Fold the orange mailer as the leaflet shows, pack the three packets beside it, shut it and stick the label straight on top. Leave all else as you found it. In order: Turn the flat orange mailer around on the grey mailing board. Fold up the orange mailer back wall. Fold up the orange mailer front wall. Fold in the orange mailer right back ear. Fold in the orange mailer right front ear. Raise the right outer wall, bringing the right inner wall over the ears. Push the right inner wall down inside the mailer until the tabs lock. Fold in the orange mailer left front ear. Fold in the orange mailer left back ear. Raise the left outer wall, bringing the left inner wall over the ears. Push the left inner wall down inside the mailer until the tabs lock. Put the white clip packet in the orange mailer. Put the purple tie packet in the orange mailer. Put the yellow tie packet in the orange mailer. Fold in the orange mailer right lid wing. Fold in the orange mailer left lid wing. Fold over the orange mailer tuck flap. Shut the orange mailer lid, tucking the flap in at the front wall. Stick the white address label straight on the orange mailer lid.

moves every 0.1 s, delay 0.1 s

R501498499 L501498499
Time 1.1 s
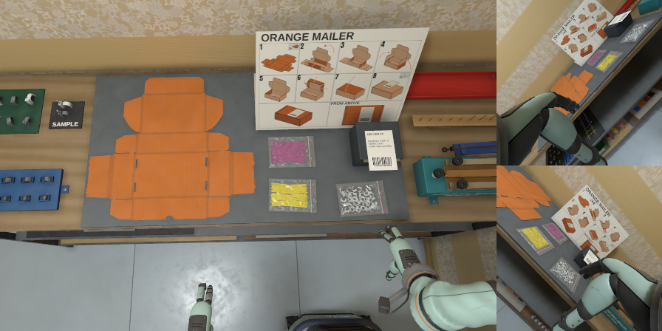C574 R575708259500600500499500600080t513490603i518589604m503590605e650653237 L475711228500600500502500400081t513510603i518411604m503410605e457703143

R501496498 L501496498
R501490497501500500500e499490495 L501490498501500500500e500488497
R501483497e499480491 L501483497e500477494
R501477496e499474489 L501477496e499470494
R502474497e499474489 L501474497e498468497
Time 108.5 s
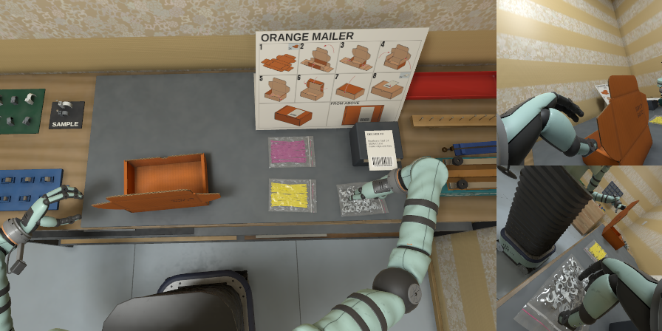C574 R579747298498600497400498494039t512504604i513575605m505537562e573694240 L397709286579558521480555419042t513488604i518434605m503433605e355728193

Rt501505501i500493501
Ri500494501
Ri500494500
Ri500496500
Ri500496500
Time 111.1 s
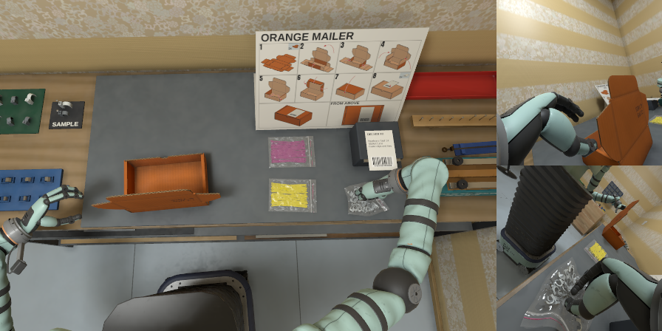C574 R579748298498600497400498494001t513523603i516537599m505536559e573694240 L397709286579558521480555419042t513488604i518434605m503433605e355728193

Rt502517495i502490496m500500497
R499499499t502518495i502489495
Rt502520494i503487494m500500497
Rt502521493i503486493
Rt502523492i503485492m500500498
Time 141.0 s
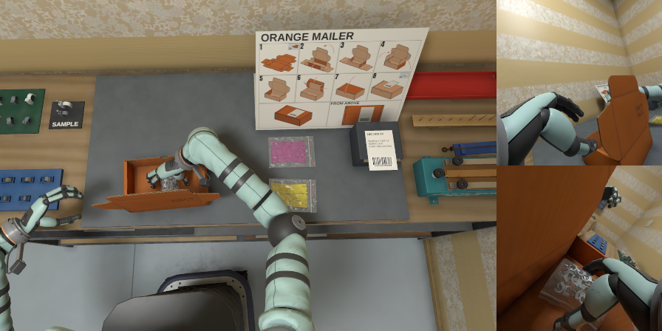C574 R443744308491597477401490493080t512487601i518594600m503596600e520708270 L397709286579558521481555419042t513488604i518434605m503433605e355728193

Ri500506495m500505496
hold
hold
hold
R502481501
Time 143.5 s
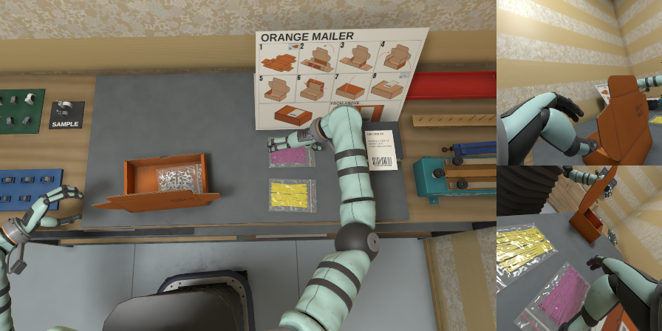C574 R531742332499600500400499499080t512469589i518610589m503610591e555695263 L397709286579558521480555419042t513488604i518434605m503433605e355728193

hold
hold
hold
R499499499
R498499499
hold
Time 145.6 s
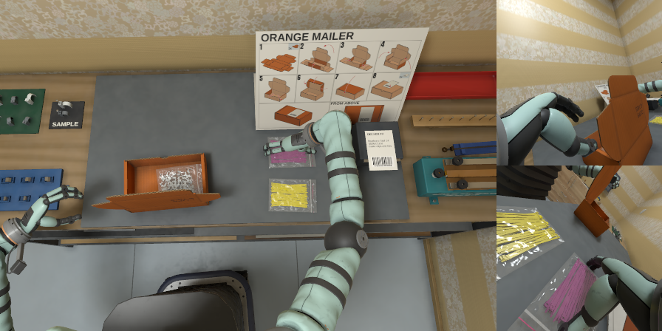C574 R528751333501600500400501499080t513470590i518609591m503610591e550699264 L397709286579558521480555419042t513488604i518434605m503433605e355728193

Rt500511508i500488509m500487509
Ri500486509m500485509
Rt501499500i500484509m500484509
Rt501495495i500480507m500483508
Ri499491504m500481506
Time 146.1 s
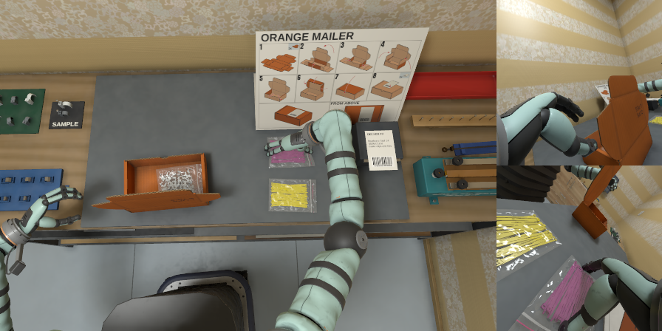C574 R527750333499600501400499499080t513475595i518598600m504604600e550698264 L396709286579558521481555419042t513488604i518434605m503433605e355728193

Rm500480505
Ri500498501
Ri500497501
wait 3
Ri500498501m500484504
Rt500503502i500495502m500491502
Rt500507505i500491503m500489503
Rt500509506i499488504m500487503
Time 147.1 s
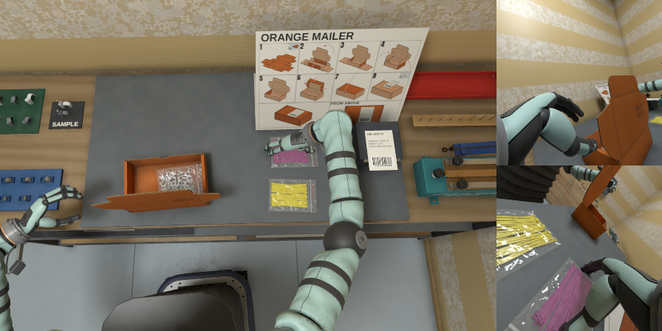C574 R527750333498600501400498499080t513471591i518595601m504603600e550698264 L396709286579558521481555419042t513488604i518434605m503433605e355728193

Rt500507505
Rt500506503m500487504
Rt500505502i500488504m500487504
R504505499t500506503i500487505m500487505
R504504499t500506503i500486505m500485505
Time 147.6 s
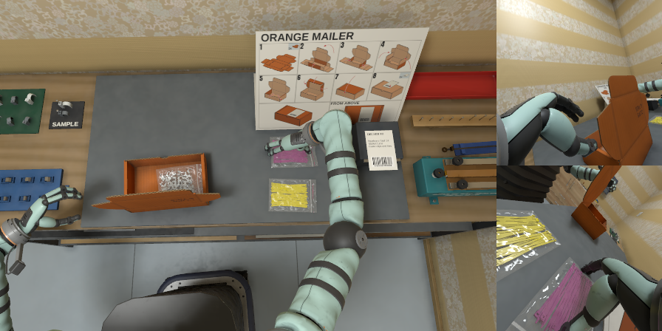C574 R527750333499600501400499499080t513479597i517594602m504601600e550698264 L396709286579558521481555419042t513488604i518434605m503433605e355728193

R505503499t500506503i500486505m500485505
R505503498t500507503i500486504m500485504
R504503498i500487503
R504503499t500506502i500488503m500487502
R504503499t500506502i500490502m500488502
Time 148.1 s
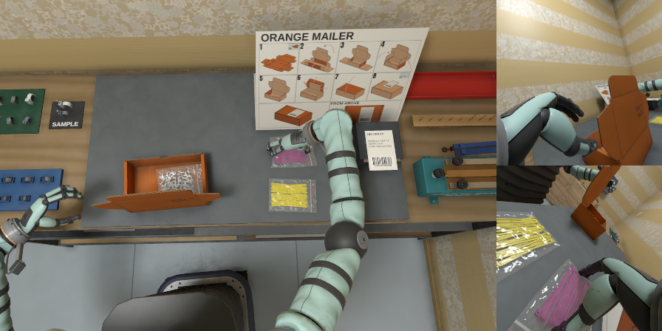C574 R527748333499600501400499499080t513486600i518585605m504593604e551698264 L396709286579558521481555419042t513488604i518434605m503433605e355728193

R504503498t500505502i500491501
R504502498t500505502i500491501m500491501
Rt500505502i500493500
R503502499t500506501i500494499m500492500
R503501499t500506501i500494499m500493500
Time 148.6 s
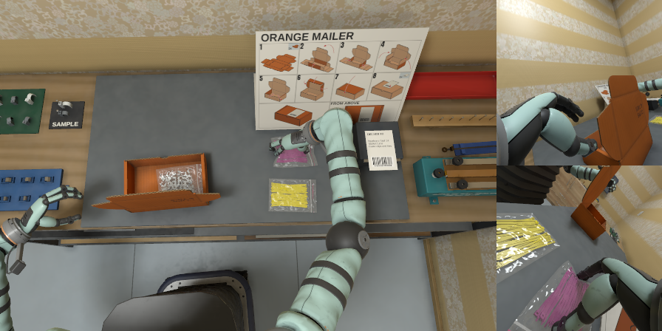C574 R527748333500600500400500499077t513491603i517576608m504584605e551698264 L396709286579558521481555419042t513488604i518434605m503433605e355728193

R502501499t500505501
R502500499t500508502i500486498m500489499
Rt500512503i500486498
Rt500513503i500488498m500491499
Rt500514501i500491499m500492500
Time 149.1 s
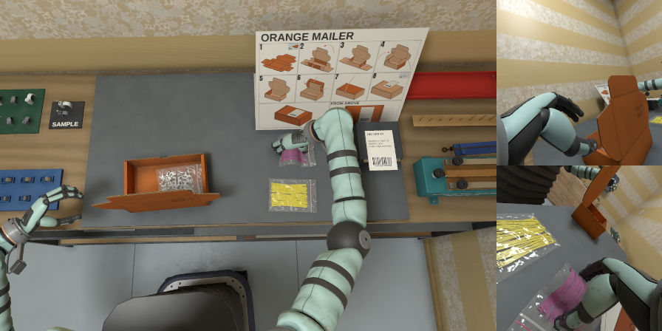C574 R528748333501600500400501499058t513498605i517566605m504571605e552698264 L397709286579558521480555419042t513488604i518434605m503433605e355728193

R499500498
hold
R499500499t502510500i500496500m500497500
Rt502510499i500496499m500497499
Rm500497499
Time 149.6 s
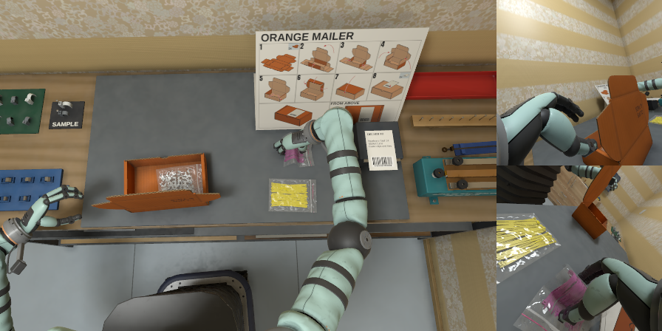C574 R528748333502600500400502499041t512506606i517557604m504563605e552697264 L397709286579558521480555419042t513488604i518434605m503433605e355728193

Rt501510499i500496499m500496500
Rt501512498i500493499m500493500
Rt501512498i500493499m500492500
Rt501511498i500492499m500492499
Rt501510498i500494499m500493499
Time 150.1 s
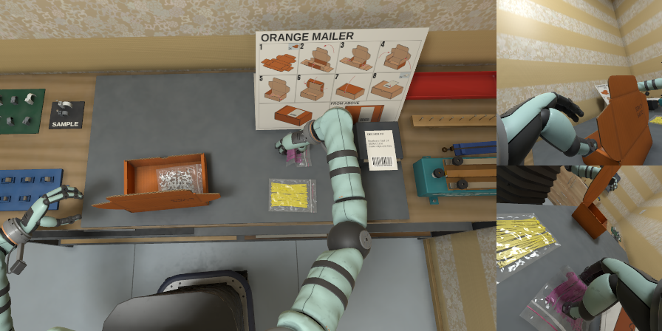C574 R528748333502600500400502499022t513517604i517549603m504555604e552697264 L397709286579558521480555419042t513488604i518434605m503433605e355728193

R499498499t501509499i500494500m500495500
R497489497t501508499i500495500m500495500
R495478496t500506499i500495500m500496500
R492469494m500496500
R489462493t499500500i500498500m500497500
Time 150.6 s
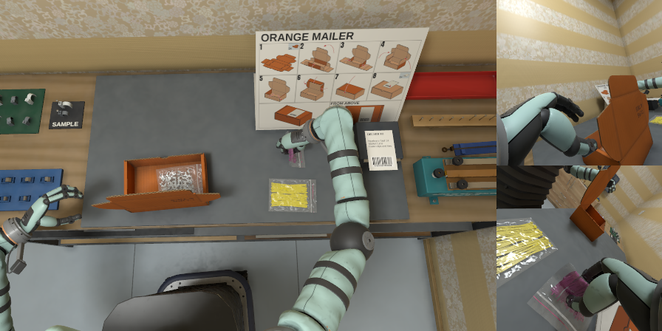C574 R527743332501600500400501499003t514527603i517541603m504546604e554697263 L397709286579558521480555419042t513488604i518434605m503433605e355728193

R487459492t500499501i500499501m500498501
R486461492t500498501
R491476495m500499501
Rm500498500
R500498499
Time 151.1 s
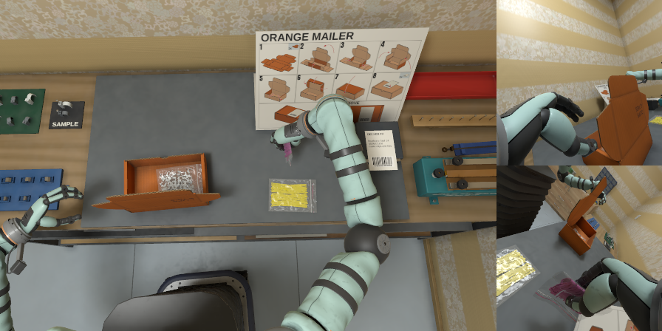C574 R521725329502600500400502499004t513525604i517540604m504543605e559690262 L397709286579558521480555419042t513488604i518434605m503433605e355728193

hold
Rt500499500
R491498497499500501500
R470496492497499502500
R452494488495499502500
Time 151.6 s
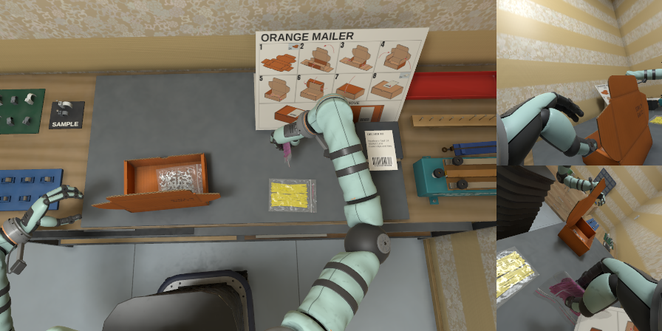C574 R519725329501600500400501499004t513524604i517539604m504542605e559690262 L397709286579558521480555419042t513488604i518434605m503433605e355728193

R446493487494499502500e481507512
R445492487493498503500
R446493487493498504500
R446493487494499504500
R446493486494499503500
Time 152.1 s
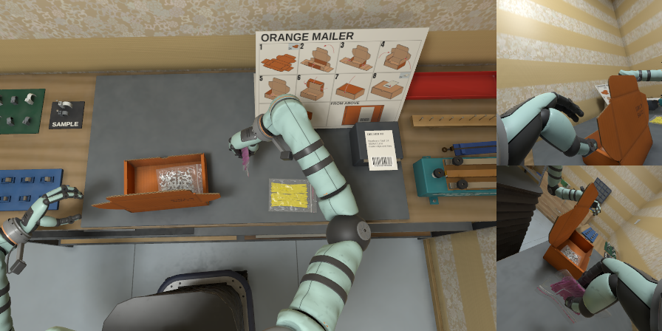C574 R491722322496599488400496496004t513524604i517539604m504542605e549693268 L397709286579558521480555419042t513488604i518434605m503433605e355728193

R447494486494499503500
R447493487494499503500
R447493487494499504500
R447496487494499504500
R450504486495499503500
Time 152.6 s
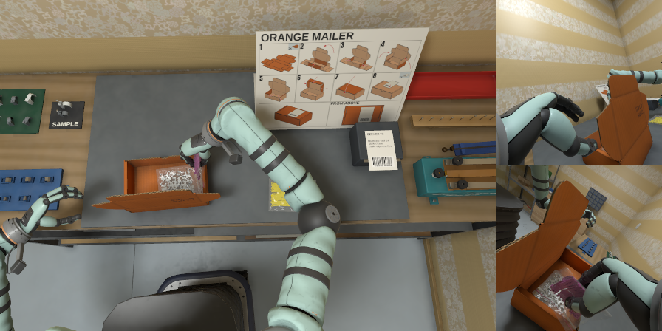C574 R460719314491597476401490495004t513524604i517539604m504542605e534694275 L397709286579558521480555419042t513488604i518434605m503433605e355728193

R458518486497500502500e468516499
R470529489498500502500
R484534493
R493534496
R499532497
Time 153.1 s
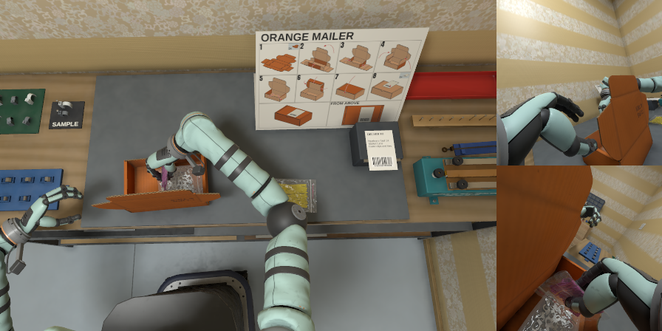C574 R440730309489595469401486495004t513524604i517539604m504542605e519702275 L396709286579558521481555419042t513488604i518434605m503433605e355728193

R501524498
R502512499
hold
hold
hold
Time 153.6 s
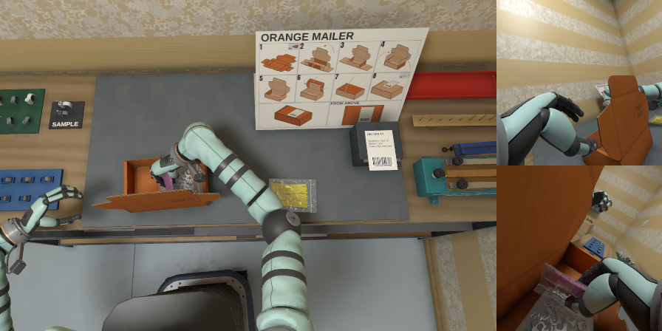C574 R439741308488595470401486495004t513524604i517539604m504541605e517706272 L396709286579558521481555419042t513488604i518434605m503433605e355728193

hold
hold
R502498499
hold
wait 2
Rt499493502i501509503m499508503
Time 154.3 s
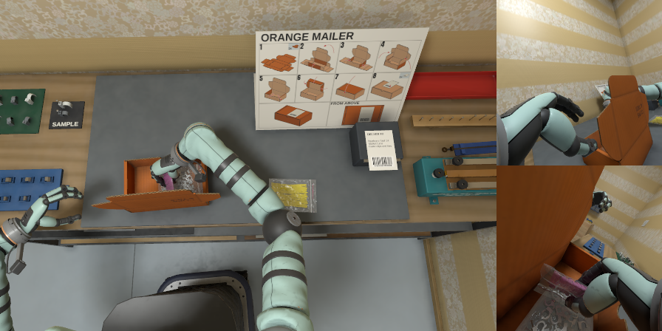C574 R440741308488595470401486495004t513524604i517539604m504542605e517706272 L397709286579558521481555419042t513488604i518434605m503433605e355728193

Rt497470501i502534504m499535503
Rt500454491i501556494m499560492
Rt500458486i500557484m501557483
Rt500475486i499540481
Rt499487490i499518488
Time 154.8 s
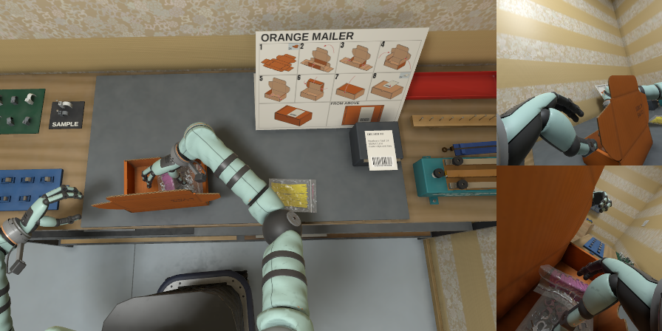C574 R440741308488595470401486495080t512482599i519592602m503596601e517706272 L396709286579558521481555419042t513488604i518434605m503433605e355728193

Ri499506494
Rt501497497
Ri500501499
hold
R501489501
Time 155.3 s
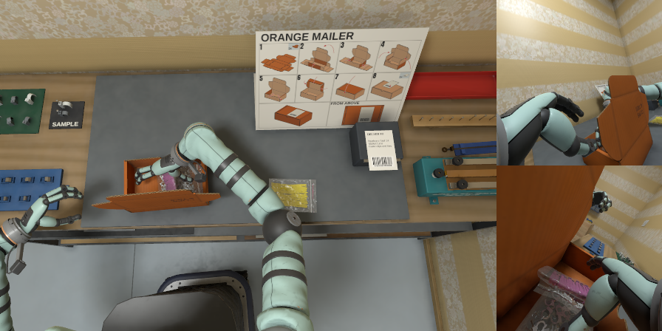C574 R440741308488595470401486495080t512469589i518610589m504610591e517706272 L396709286579558521481555419042t513488604i518434605m503433605e355728193

R503473503
R510460505
R521455507501500499500
R535463505502500499500
R550480499503501499500
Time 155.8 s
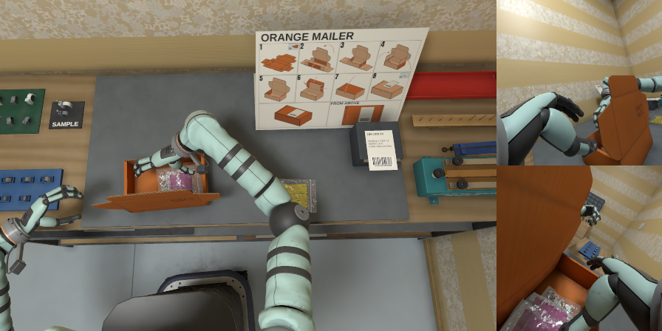C574 R444726311489595471401487495080t512469589i518610589m504610591e522699276 L396709286579558521481555419042t513488604i518434605m503433605e355728193

R559494494505501498500
R561501490505501498500
R561505489505501497500e544503474
R561506490506501497500e541502471
R561506490506501497500e540499469
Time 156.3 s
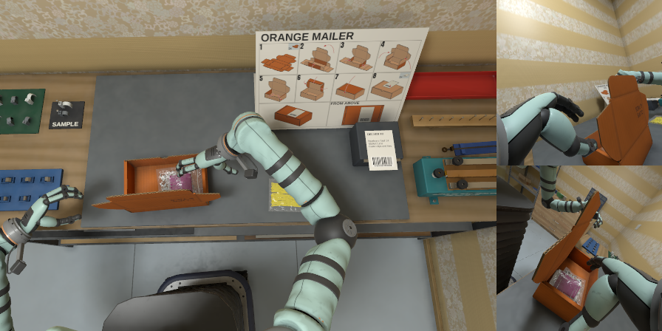C574 R475723308492598480400491496080t512469589i518610589m504610591e547698267 L397709286579558521480555419042t513488604i518434605m503433605e355728193

R561506489506501497500e537496468
R561506489506501497500e534494466
R561506490506501497500e531493466
R561508490506501497500e527493466
R559511490505501497500e522495466
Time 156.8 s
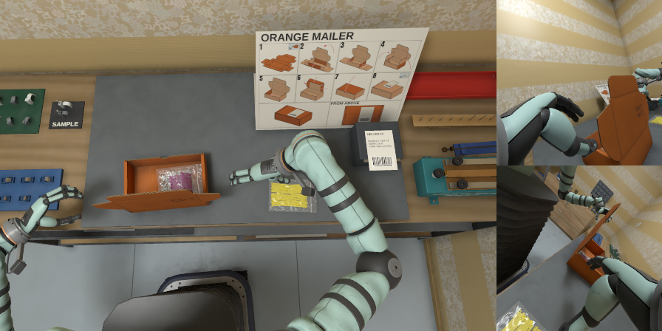C574 R508726304496600493400496498080t512469589i518610589m504610591e568696248 L397709286579558521480555419042t513488604i518434605m503433605e355728193

R549522492505501497500e512504471
R531541494e499518479
R515540496501500498500
R505520498
hold
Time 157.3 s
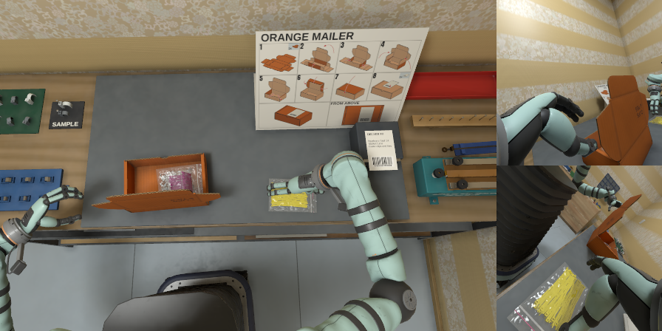C574 R530741300499600500400499499080t512469589i518610589m504610591e572700234 L397709286579558521480555419042t513488604i518434605m503433605e355728193

hold
hold
hold
hold
R499499500
hold
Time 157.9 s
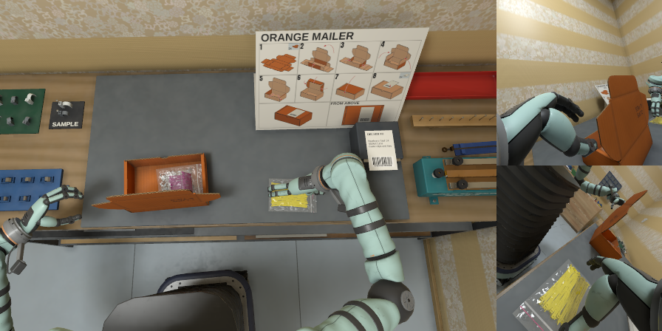C574 R530742300500600500400500499080t512469589i518610589m504610591e572701234 L397709286579558521480555419042t513488604i518434605m503433605e355728193

R499498499
hold
hold
R496507499
R493516498500500499500
R494515498
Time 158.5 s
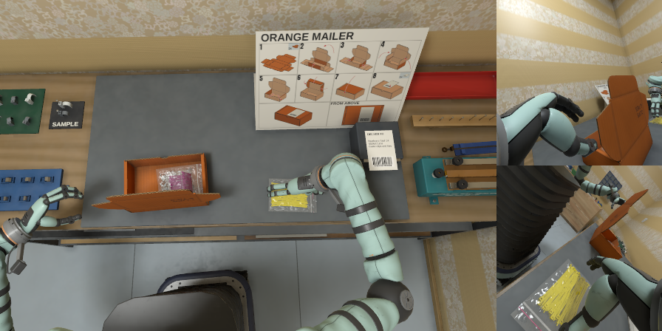C574 R529744300500600500400500499080t512469589i518610589m504610591e571702234 L397709286579558521480555419042t513488604i518434605m503433605e355728193

R497511499
R499509499
R499507499
R500503499
R500500499
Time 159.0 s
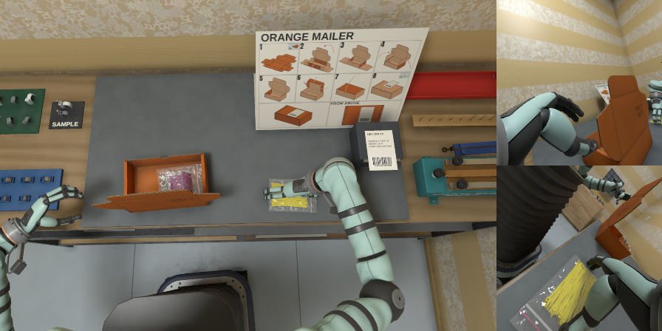C574 R528751300501600500400501499080t512469589i518610589m504610591e569706234 L397709286579558521480555419042t513488604i518434605m503433605e355728193

hold
hold
Rt500505505i500494505m500494505
Rt500510509i500489509m500489509
Rt500511509i500488509m500487509
Ri500487508m500485509
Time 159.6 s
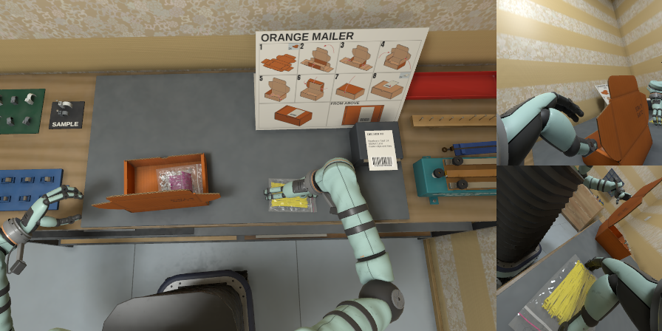C574 R527751300501600500400501499080t513472593i518604595m504609595e569706234 L397709286579558521480555419042t513488604i518434605m503433605e355728193

R501503499500500499500t501501502i500485509m500483509
R502504500t501496495i499485508m500483508
Ri498497501m500482506
Ri498498500m500481505
Ri498499499m500481504
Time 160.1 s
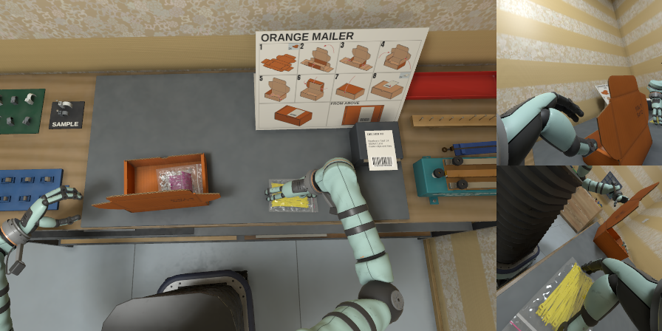C574 R527750300498600500400498499080t513470591i520599600m503601601e569706234 L396709286579558521481555419042t513488604i518434605m503433605e355728193

Ri498498500m500483505
Ri498499499m500484504
Ri499499499
Ri499499499m499485504
Ri499499499
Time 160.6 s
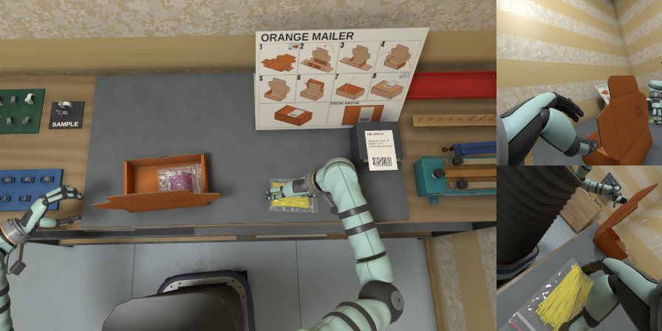C574 R527749300498600501400498499080t513470590i518598600m505598601e569706234 L396709286579558521481555419042t513488604i518434605m503433605e355728193

Rt500503503i499489505m499497501
Rt500506505i500486506m499496501
Rt500509506i500483506m499494501
Rt500508505i500483506m499494502
Rt500508504i500482506m499493503
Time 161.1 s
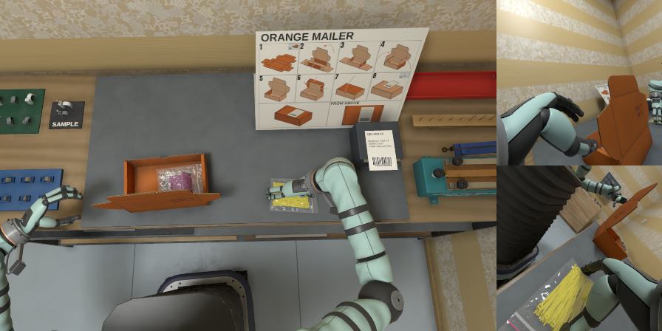C574 R526749300498600500400498499080t513477596i518596601m504596601e569706234 L396709286579558521481555419042t513488604i518434605m503433605e355728193

Rt500507504i500481506m499492504
R504507499t500507503i500481506m499491504
R504506499t500507503i500481505m499490503
R504505499t500507502i500482504m499490503
R505505500t500506502i500483504
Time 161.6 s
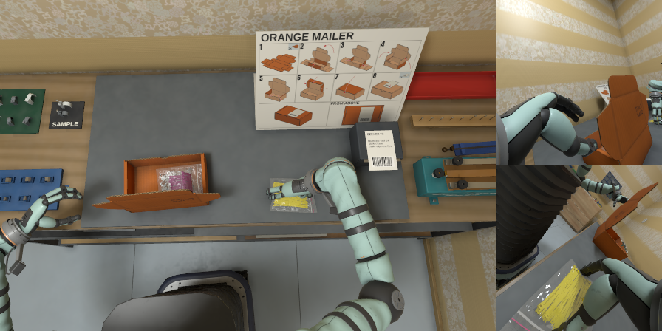C574 R526749300499600500400499499080t513483599i517591604m504595603e569705234 L396709286579558521481555419042t513488604i518434605m503433605e355728193

R505504500i500485503m500490503
R504503499t499506502i500484502m499488503
R504503499t499506502
R504502499i500486501m500488502
R504502499t500504502i500487501
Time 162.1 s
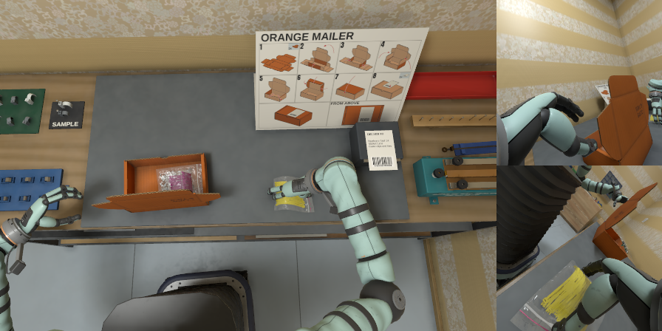C574 R527748300499600500400499499080t513491602i518581605m503591604e569705234 L396709286579558521481555419042t513488604i518434605m503433605e355728193

R503502499t500504501m500490501
R503501499t500505501i500489500m500490501
R503501499t500505501i500489500
R503501499t500505501i500490499m500492500
R502500499t500509503i500485498m500486499
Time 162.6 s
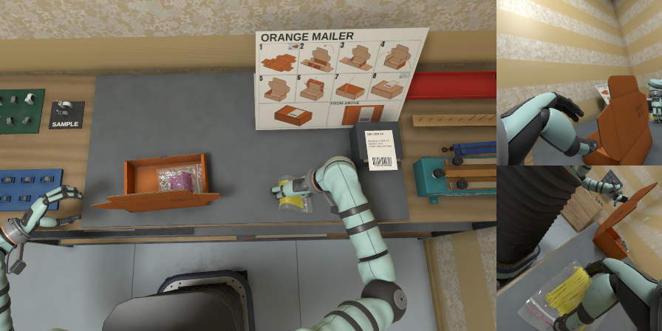C574 R527748300500600500400500499068t513496604i518571606m503583605e570704234 L397709286579558521480555419042t513488604i518434605m503433605e355728193

Rt500512503i500486498m500486499
R501499499t500512502i500490499m500488500
Rt502510501i500495500m500494500
Rt502508500i500497500m500496500
Ri500497500m500497500
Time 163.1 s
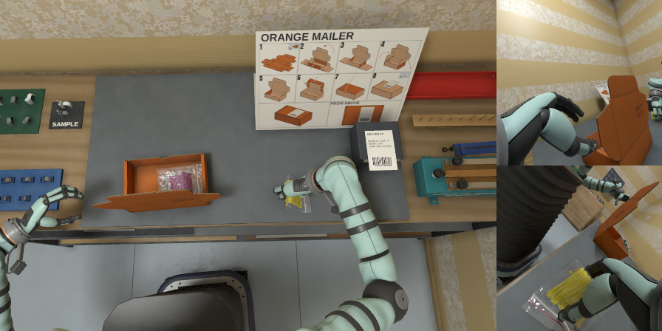C574 R528747300502600500400502499041t512507606i518556604m503567605e570704234 L397709286579558521480555419042t513488604i518434605m503433605e355728193

Rt501506500i500497500m500497500
Rt501506499i500497500m500497500
Rt501505499i500497499m500497500
Rt500506499i500496499m500497500
Rt501513497i500489498m500490499
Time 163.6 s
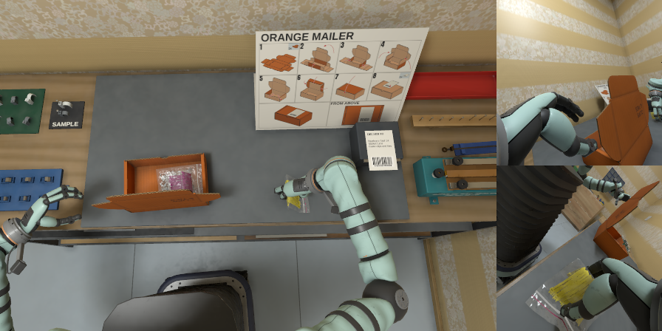C574 R528748300502600500400502499032t513512605i518551603m504562605e570704234 L397709286579558521480555419042t513488604i518434605m503433605e355728193

Rm500490499
Rt501512497i499492499m500491499
Rt501509499i499494500m500494500
Rt501507499i500495500m500495500
R498493498t500506499i500495499m500495500
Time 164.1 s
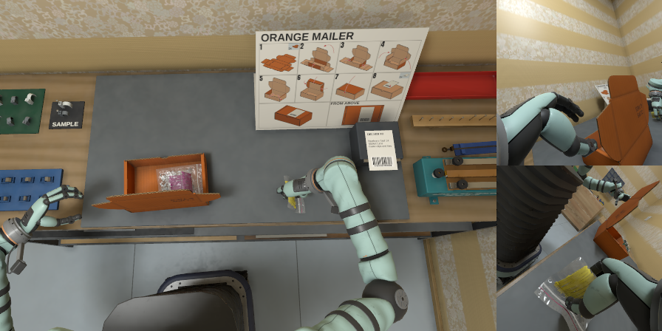C574 R528748300502600500400502499007t513525603i517540603m504550604e570704234 L397709286579558521480555419042t513488604i518434605m503433605e355728193

R496483497t500503500i500496500m500496500
R494473496t500501500i500497500
R490466494t500500501m500498501e507487503
R487461493i500498499
R486459492t500500501
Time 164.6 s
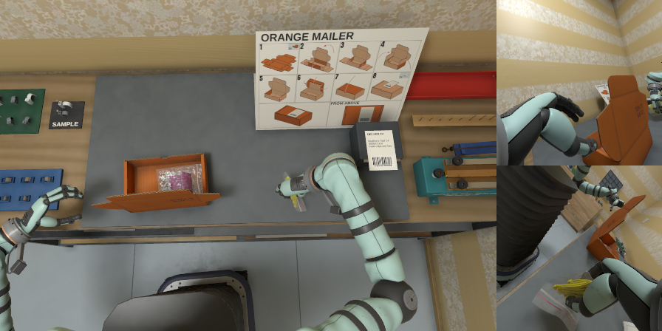C574 R524735298502600500400502499004t513525604i518537604m504545605e573699234 L397709286579558521480555419042t513488604i518434605m503433605e355728193

R489467494m500498500
R494484496
Ri500501500
hold
hold
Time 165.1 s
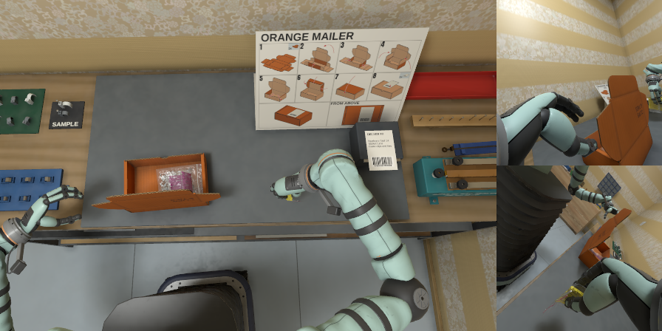C574 R520725296502600500400502499004t513524605i518537603m504543605e576692236 L397709286579558521480555419042t513488604i518434605m503433605e355728193

hold
Rt500500499
hold
Ri500500501
hold
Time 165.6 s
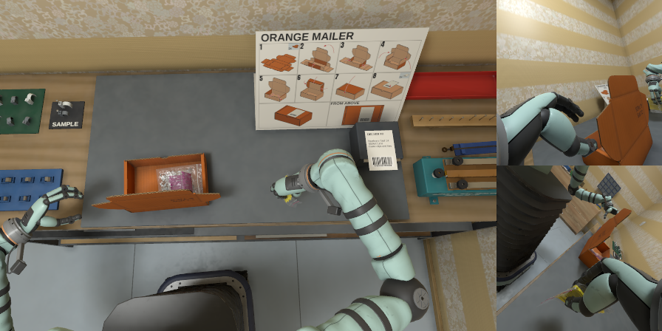C574 R520725296501600500400501499004t513524604i518537603m504543605e576692236 L397709286579558521480555419042t513488604i518434605m503433605e355728193

hold
hold
hold
hold
hold
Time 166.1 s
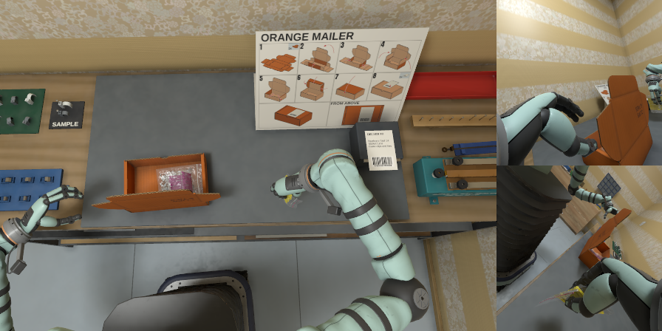C574 R520725296501600500400501499004t513524604i518538604m504543605e576692236 L397709286579558521480555419042t513488604i518434605m503433605e355728193

hold
hold
hold
hold
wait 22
R485488512497500503500
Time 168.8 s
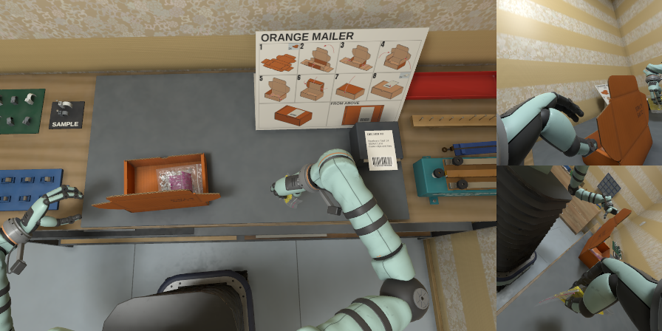C574 R520725296501600500400501499004t513524604i518538604m504543605e576692236 L397709286579558521480555419042t513488604i518434605m503433605e355728193

R469478525494500506500
R463475529493501507500
R462475528493501507500
R461476525493501508500
R459479521493500509500e468502534
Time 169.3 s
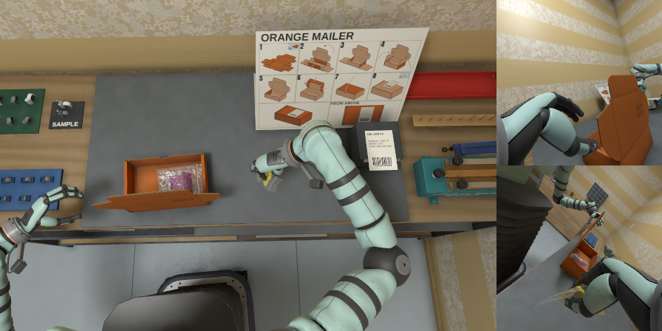C574 R505715308492599489400492500004t513524604i518538604m504543605e567690254 L397709286579558520480555419042t513488604i518434605m503433605e355728193

R455484517493500509500
R451489513493501509500
R450493509492501509500
R450496505492501509500
R450502499493501509500
